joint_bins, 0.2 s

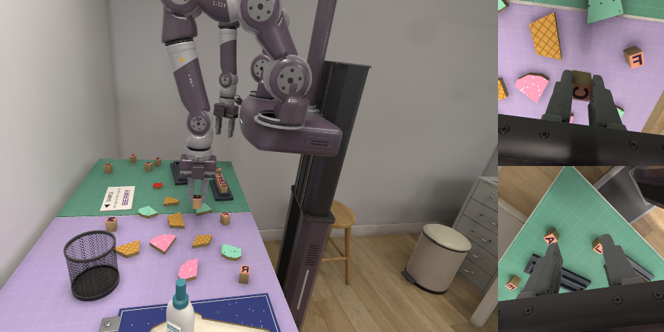R joints 28 0 59 127 -6 -6 -84, 202 -263 1061, 0 1 -100, -88 48 1, 50. L joints -1 32 42 123 2 -16 94, 261 188 998, -1 1 -100, -100 -9 1, 23. Torso joints 923. Base. Camera 196 852 1392, -10 -91 -39, -99 6 11

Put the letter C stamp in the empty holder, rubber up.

155 138 132 126 127 116 65 136 84 131 120 118 135 143 104 0 128 128 128 128
